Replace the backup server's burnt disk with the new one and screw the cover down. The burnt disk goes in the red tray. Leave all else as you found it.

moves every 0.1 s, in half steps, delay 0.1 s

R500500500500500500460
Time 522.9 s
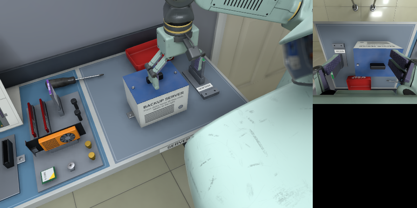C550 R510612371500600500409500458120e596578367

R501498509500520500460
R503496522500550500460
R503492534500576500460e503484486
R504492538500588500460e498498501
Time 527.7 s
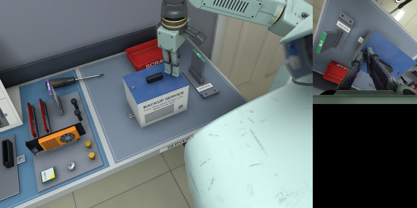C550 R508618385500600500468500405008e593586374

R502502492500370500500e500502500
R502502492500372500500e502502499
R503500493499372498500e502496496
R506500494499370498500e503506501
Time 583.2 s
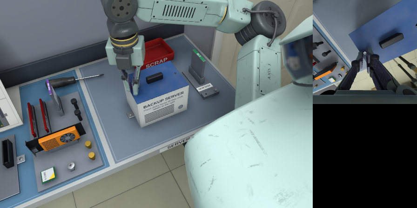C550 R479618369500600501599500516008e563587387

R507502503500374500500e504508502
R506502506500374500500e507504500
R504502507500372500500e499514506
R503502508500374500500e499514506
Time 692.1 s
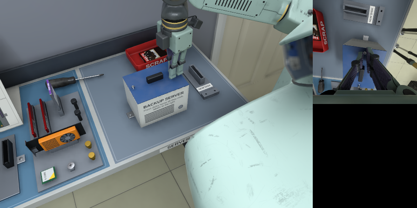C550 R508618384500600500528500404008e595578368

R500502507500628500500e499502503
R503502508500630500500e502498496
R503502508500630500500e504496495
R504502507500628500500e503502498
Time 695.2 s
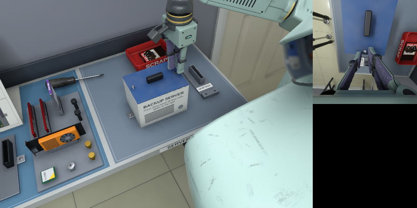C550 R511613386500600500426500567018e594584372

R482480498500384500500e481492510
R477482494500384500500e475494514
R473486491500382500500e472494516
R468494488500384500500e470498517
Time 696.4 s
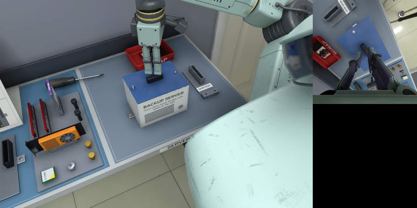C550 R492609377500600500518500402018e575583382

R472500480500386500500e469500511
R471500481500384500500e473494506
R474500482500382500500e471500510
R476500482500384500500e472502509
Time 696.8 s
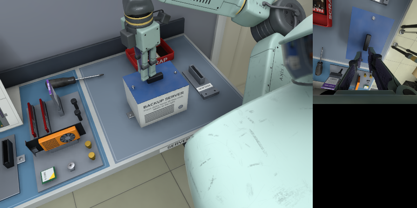C550 R486609373500600500584500446018e569582384

R476504485498382501500e472508511
R480506487498384501500e478508510
R483510489500384500500e483504507
R488516493501382502500e491500501
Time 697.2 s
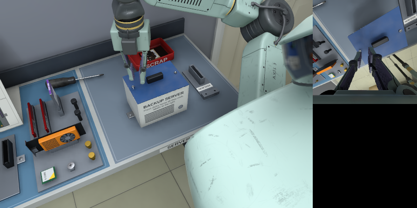C550 R482610370500600500597500526018e564584386

R491520497500382500500e497504502
R496524501500382500500e499512506
R497528502500386500500e503512505
R499526503498402501500e501522509
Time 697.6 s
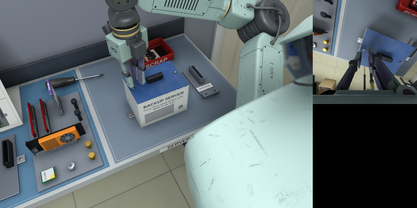C550 R481615370500600500547500588018e563585387

R501522504500418500500e495536515
R501514502500448500500e492532513
hold
R500500500
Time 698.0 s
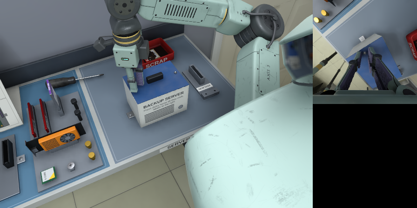C550 R481618370500600500509500600018e562591389

hold
R500500500500502500482
R500500500500516500500
R501500497500534500500
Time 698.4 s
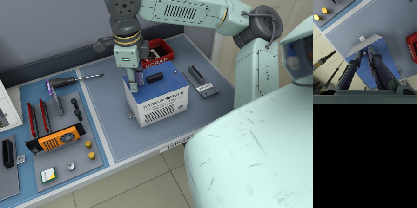C550 R481618370500600500510500599016e562590389

R501500497500548500500e514474488
R499500498500556500500
R498500497500578500500e518454476
R497500495500604500500e521440467
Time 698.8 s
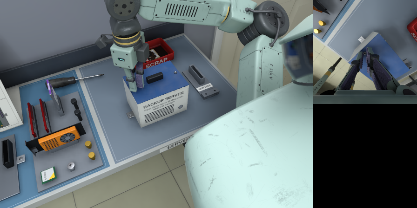C550 R480618370500600500544500590008e565584386

R495500496500622500500e515448471
R495500496500628500500e503474486
R494500499500626500500e494496499
R493500500500628500500e492502503
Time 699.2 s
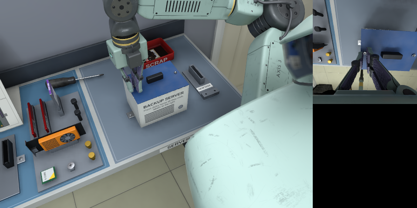C550 R480618369500600500597500526008e567577382

R494500502500626500500e491504504
R492500503500630500500e492506505
R493500504500628500500e491510508
R494500506500626500500e495502503
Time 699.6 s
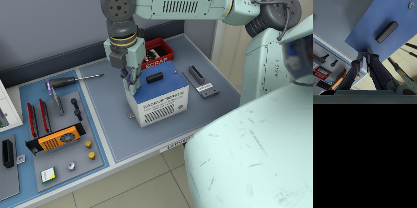C550 R478618369500600500573500432008e565578383

R497500507500628500500e497500499
R497500507500626500500e499498498
R498500508500628500500e498502501
R500500507500628500500e502496499
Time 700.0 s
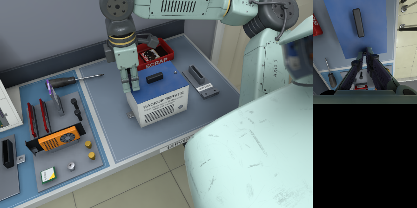C550 R478618371500600500492500400008e565578383

R503500508502628499500e503498498
R504500507502628499500e503500498
R504500507500626500500e503504501
R506500506500628500500e508498497
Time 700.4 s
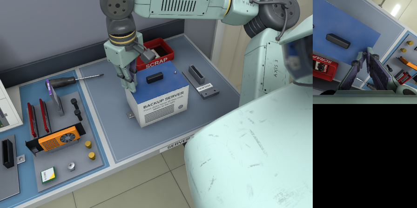C550 R478618372500600500424500435008e565578383

R507500503500628500500e510490493
R507500503502626499500e508494495
R507500500500628500500e507496496
R506500498500630500500e510488489
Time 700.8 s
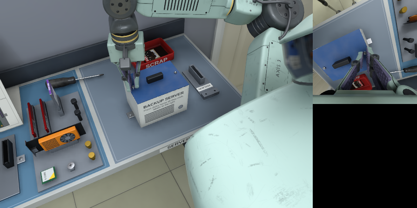C550 R480618372500600500405500530008e567577382

R505500497500628500500e512478485
R505500497500624500500e510474482
R503500498500584500500
R502500499502540499500
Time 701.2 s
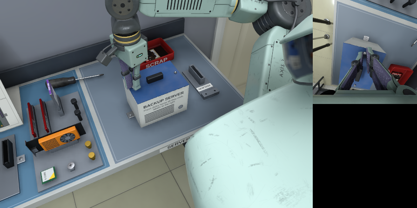C550 R481618371499600500455500589008e570573379

hold
hold
R499500503500480500510
R499500503500458500500
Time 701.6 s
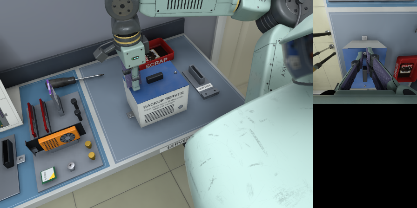C550 R481618371500600500458500591008e569573379

R498500504500432500500
R495500503500414500500
R495502503500394500500
R495502503500380500500e470556531
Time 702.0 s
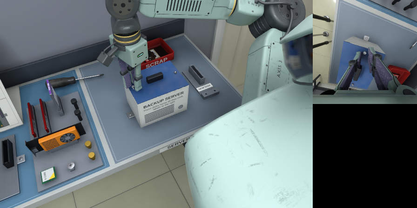C550 R480618372500600500419500559018e566583385

R494502502502374499500e478530517
R493502500502374499500e489506505
R492502498500370500500e491502504
R493502500500372500500e492502503
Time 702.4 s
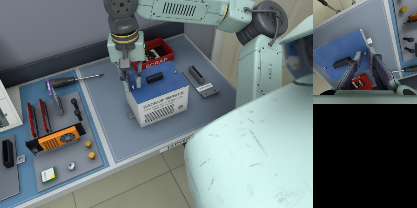C550 R479618372500600500403500474018e563587388

R493500497500374500500e493498500
R494502494500374500500e494502502
R497502492500372500500e492504503
R498500494500374500500e500498500
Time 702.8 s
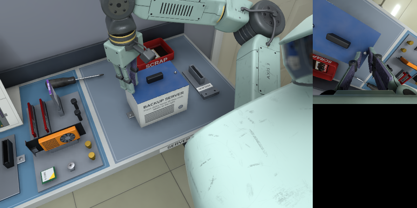C550 R478618371500600500469500405018e561587388

R500500493500370500500e500498500
R503500493500372500500e503496498
R503502493500372500500e502500499
R504500495500374500500e505496497
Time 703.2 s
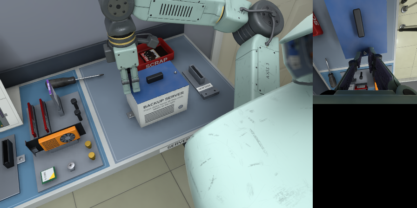C550 R478618370500600500547500412018e561586388

R504500495500374500500e504500499
R505500497500374500500e502508503
R506500498500374500500e504506502
R507502500500370500500e507504500
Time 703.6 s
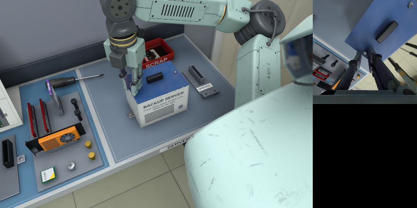C550 R479618369500600500600500492018e562587388

R508502502500372500500e506508501
R507502503500372500500e506508501
R506502506500374500500e508498497
R504502507500374500500e504506502
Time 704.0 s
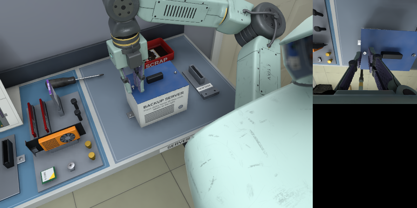C550 R480618369500600500568500573018e563588388

R503502508500372500500e499514506
R502502506500380500500e489530512
R501502504500420500500
R499502503500468500500
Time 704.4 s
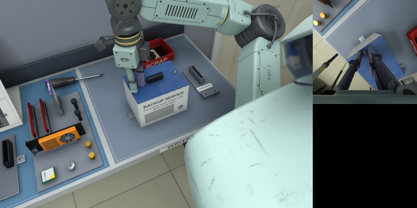C550 R481618370500600500501500600018e562592390

hold
hold
R499500498500520500491
R498500497500542500491e511476491
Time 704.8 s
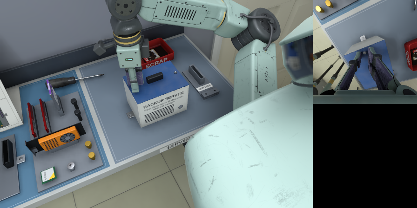C550 R481618371500600500496500600018e562592390

R498500494500566500482
R498500494500584500500e519454478
R497500495500606500500e524442470
R497500495500618500500e522434464
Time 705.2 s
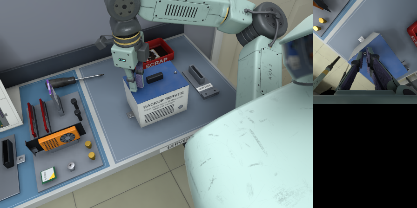C550 R480618370500600500553500585008e565583385

R495500496500626500500e512454475
R495500496500626500500e501482490
R493500497500626500500e494500502
R492500498500630500500e492502503
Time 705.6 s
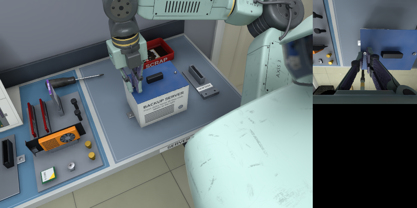C550 R479618369500600500597500522008e566577382

R493500500500626500500e494498502
R494500502500628500500e496498501
R493500504500626500500e496504505
R493500504500626500500e494508506
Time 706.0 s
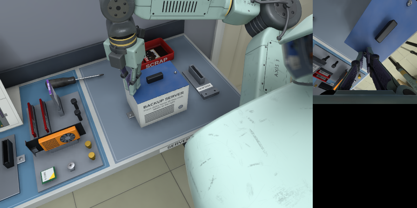C550 R478618369500600500578500438008e565577383

R496500505501628502500e494510506
R497500507501628502500e500502500
R499500506500628500500e502500499
R500500507500626500500e502500499
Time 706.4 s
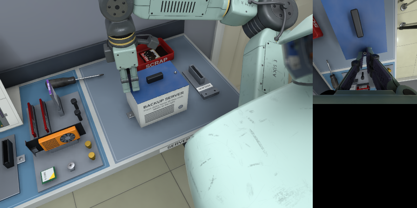C550 R478618371500600500489500401008e565578383

R502500506500628500500e502506503
R503500505500628500500e506498498
R503500505500626500500e506498498
R505500504500630500500e508498497
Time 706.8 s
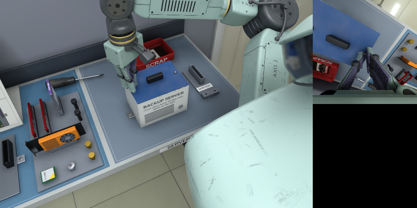C550 R478618372500600500415500447008e565578383

R506500501500628500500e508494495
R506500501500628500500e510494493
R506500498500626500500e507498496
R506500498500626500500e510486489
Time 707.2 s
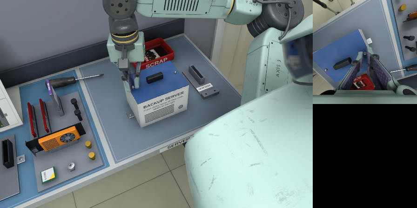C550 R480618372500600500406500533008e567577382

R505500497500628500500e510480486
R504500495500622500500e510474482
R502500496500578500500
R502500499500534500500
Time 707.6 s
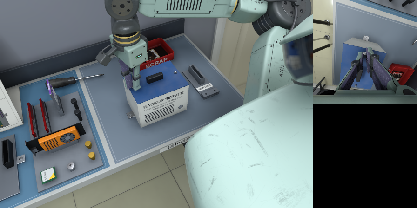C550 R480618371500600500452500588008e569573379

R500500500
hold
R500500500500496500510
R498498501500480500500
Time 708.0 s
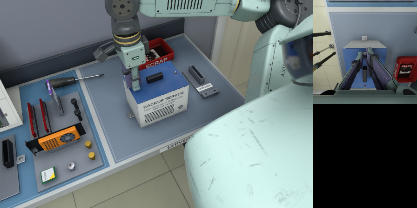C550 R480618371500600500458500591008e569572378

R499498503500460500500
R498498504500436500500
R497500502500414500500
R495500503500396500500e476554533
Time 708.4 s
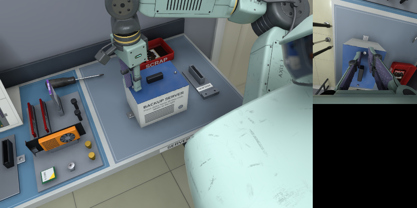C550 R480618372500600500430500572018e567579383

R494500502500380500500
R494502502500376500500e479532519
R493502500500372500500e489506505
R493500500502372499500e491498501
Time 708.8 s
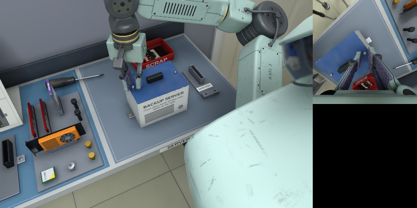C550 R479618372500600500401500485018e563587387

R493500497502374499500e489500502
R495500496500372500500e496496501
R496500493500372500500e496498501
R496500493500374500500e492504503
